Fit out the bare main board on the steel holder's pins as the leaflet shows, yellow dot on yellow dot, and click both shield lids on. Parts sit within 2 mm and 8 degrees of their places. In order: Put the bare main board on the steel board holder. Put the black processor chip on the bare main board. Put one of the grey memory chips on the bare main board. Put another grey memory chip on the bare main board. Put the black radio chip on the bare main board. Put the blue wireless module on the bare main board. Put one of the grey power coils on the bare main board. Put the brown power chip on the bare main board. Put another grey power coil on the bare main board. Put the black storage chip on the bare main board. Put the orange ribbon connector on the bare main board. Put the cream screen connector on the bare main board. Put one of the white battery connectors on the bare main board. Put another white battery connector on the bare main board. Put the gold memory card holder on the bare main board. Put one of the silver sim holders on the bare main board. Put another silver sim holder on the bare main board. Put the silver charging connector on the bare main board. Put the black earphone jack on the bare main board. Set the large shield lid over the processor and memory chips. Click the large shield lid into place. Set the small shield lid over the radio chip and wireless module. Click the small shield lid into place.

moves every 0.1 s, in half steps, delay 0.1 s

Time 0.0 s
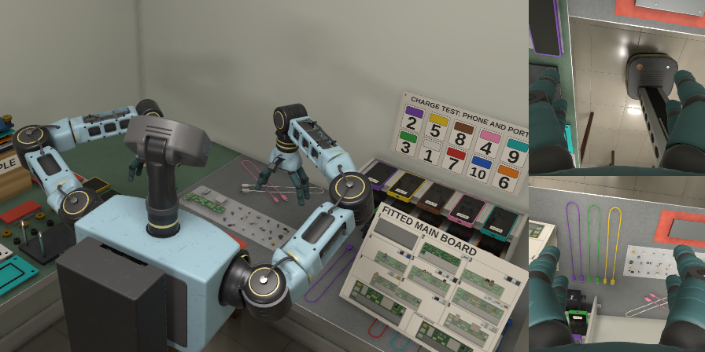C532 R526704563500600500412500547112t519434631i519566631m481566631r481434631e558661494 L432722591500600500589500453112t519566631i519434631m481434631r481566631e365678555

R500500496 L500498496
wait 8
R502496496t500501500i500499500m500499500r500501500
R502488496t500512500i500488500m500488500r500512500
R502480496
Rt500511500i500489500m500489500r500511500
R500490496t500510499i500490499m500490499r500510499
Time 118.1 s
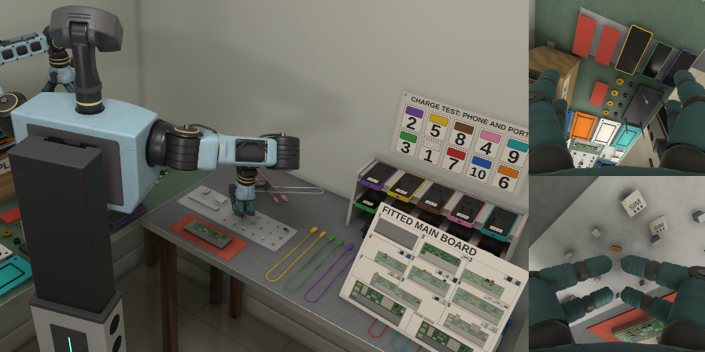C532 R498775629492600497530500405007t519488609i519511609m481511609r481489609e524679569 L349698661500600500597500475112t519566631i519434631m481434631r481566631e293655611

hold
hold
R500500498500502500500
R500498498500506502500
R498498500500508504500
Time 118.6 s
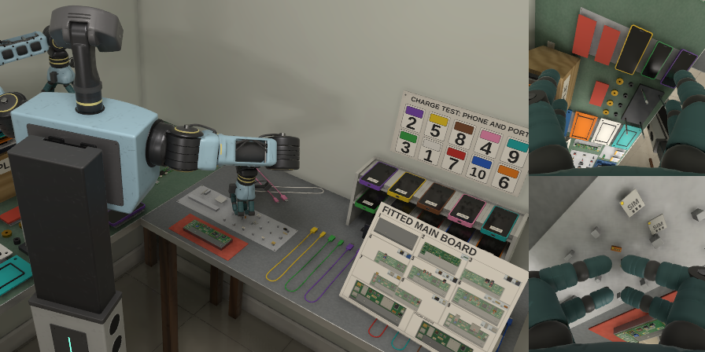C532 R498775629491600497528500404007t519488609i519511609m481511609r481489609e524679569 L349698661500600500597500475112t519566631i519434631m481434631r481566631e293655611

R498498500500514506500
R498498502498518508500
R500498502498524512500
R500498502498526514500
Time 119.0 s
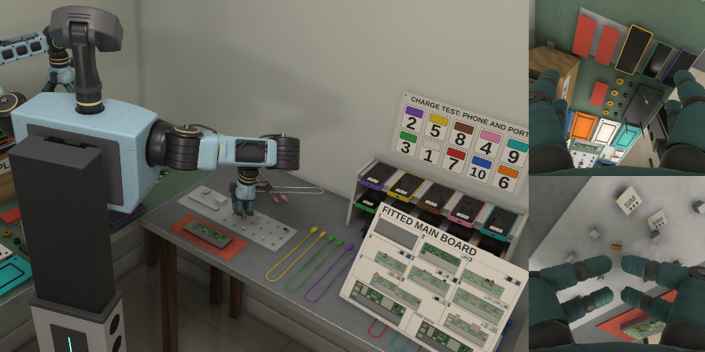C532 R498775629487599497519500402007t519488609i519511609m481511609r481489609e524679569 L349698661500600500597500475112t519566631i519434631m481434631r481566631e293655611

R500498500500524512500
R500498502500518510500
R500498500500512506500
R498498500500508504500
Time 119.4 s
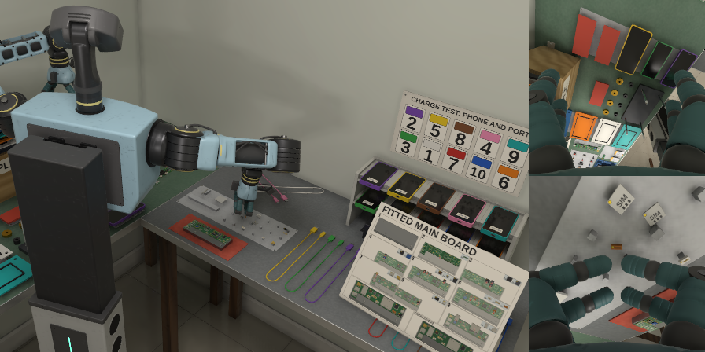C532 R498774630480598499507500400007t519488609i519511609m481511609r481489609e525680567 L349698661500600500597500475112t519566631i519434631m481434631r481566631e293655611

hold
hold
hold
hold
R500510498
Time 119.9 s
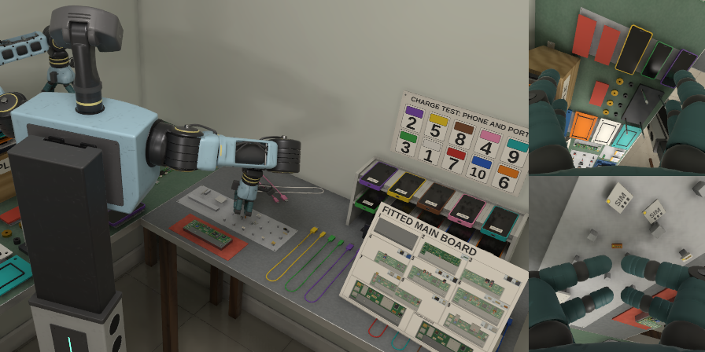C532 R498774630479598499505500400007t519488609i519511609m481511609r481489609e525680567 L349698661500600500597500475112t519566631i519434631m481434631r481566631e293655611

R500520496
R500526496
R500524498
R500518498
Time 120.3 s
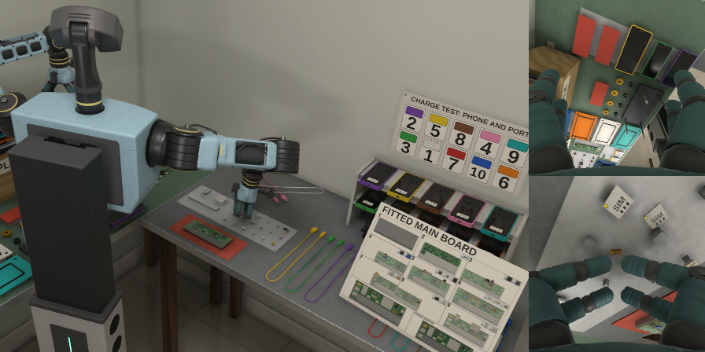C532 R498778630479598499505500400007t519488609i519511609m481511609r481489609e524681568 L349698661500600500597500475112t519566631i519434631m481434631r481566631e293655611

R500512498
hold
hold
hold
Rt500505500i500495500m500495500r500505500
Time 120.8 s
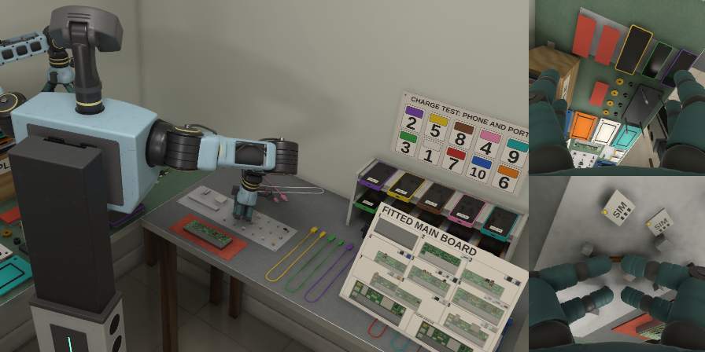C532 R498780630480598499505500400007t519488609i519511609m481511609r481489609e524682569 L349698661500600500597500475112t519566631i519434631m481434631r481566631e293655611

hold
R498500498t500505500m500495500r500505500
Rt500501500i500499500
Ri500499499m500500499r500500499
hold
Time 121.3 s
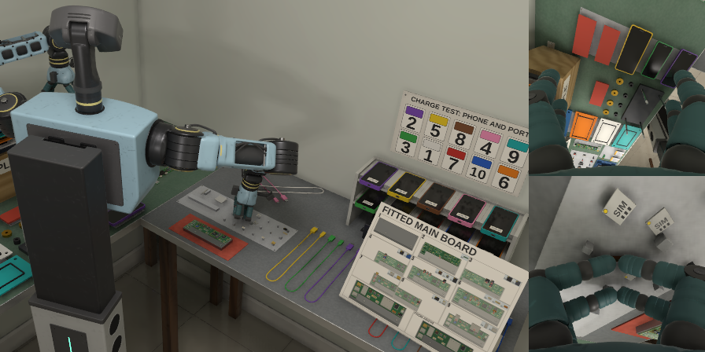C532 R498780630480598499505500400002t519492609i519509609m481507609r481493609e524682569 L349698661500600500597500475112t519566631i519434631m481434631r481566631e293655611

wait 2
R500494498
R500488498
R498478496500498500500
R496472490500494500500
